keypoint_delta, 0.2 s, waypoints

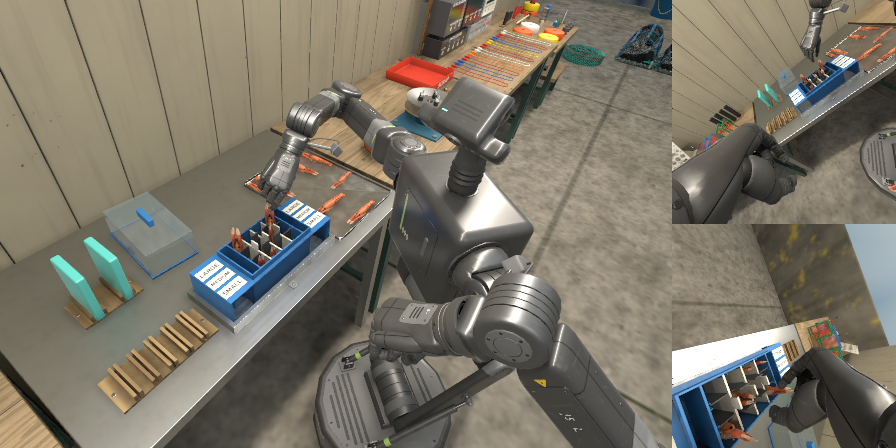R -109 664 781, -34 94 6, -16 0 -99, 16, tips 14 21 125, 16 60 126, 6 44 66, -10 42 59, -21 41 54. L 126 516 294, 0 100 0, 83 0 -56, 9, tips 15 -30 124, 16 -65 126, 6 -43 74, -10 -40 66, -21 -40 59. Base. Camera 1753, 5 68 73, 100 -7 0

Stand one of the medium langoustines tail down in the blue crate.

R500506501497499495499499504t501503500i499503500m500500503r500499503l500499502 L500500500504500497496500502t500500500i501500500m500500500r500499500l500500499 B500500500
